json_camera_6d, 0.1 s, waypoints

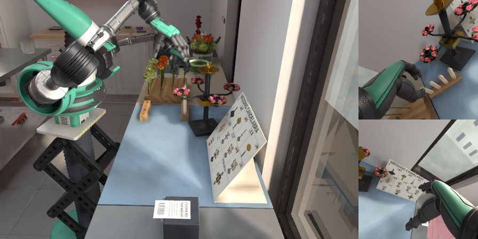R -33 -230 1030, -1 89 46, 97 12 -20, 96, tips 15 -12 123, 21 106 124, 4 106 125, -13 107 122, -28 104 102. L 9 -266 1585, 4 89 46, -99 -1 10, 33, tips 15 -24 124, 24 -71 125, 6 -71 125, -10 -40 66, -21 -39 59. Base. Camera 743, 1 -89 -46
{"right": {"position": [-0.033, -0.230, 1.030], "rotation": [0.231, -0.448, 0.863, 0.973, 0.118, -0.200], "gripper": 0.096, "thumb": [0.015, -0.012, 0.123], "index": [0.021, 0.106, 0.124], "middle": [0.004, 0.106, 0.125], "ring": [-0.013, 0.107, 0.122], "little": [-0.028, 0.104, 0.102]}, "left": {"position": [0.009, -0.266, 1.585], "rotation": [-0.100, 0.457, -0.884, -0.994, -0.014, 0.105], "gripper": 0.033, "thumb": [0.015, -0.024, 0.124], "index": [0.024, -0.071, 0.125], "middle": [0.006, -0.071, 0.125], "ring": [-0.010, -0.040, 0.066], "little": [-0.021, -0.039, 0.059]}, "base": [0.000, 0.000, 0.000]}

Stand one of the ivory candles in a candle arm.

{"right": {"position": [-0.033, -0.230, 1.029], "rotation": [0.232, -0.450, 0.863, 0.973, 0.113, -0.203], "gripper": 0.096, "thumb": [0.015, -0.012, 0.123], "index": [0.021, 0.106, 0.124], "middle": [0.004, 0.106, 0.125], "ring": [-0.013, 0.107, 0.122], "little": [-0.028, 0.104, 0.102]}, "left": {"position": [0.033, -0.244, 1.641], "rotation": [0.132, 0.460, -0.878, -0.990, 0.103, -0.096], "gripper": 0.033, "thumb": [0.015, -0.023, 0.124], "index": [0.024, -0.071, 0.125], "middle": [0.006, -0.071, 0.125], "ring": [-0.010, -0.040, 0.066], "little": [-0.021, -0.039, 0.059]}, "base": [0.000, 0.000, 0.000]}
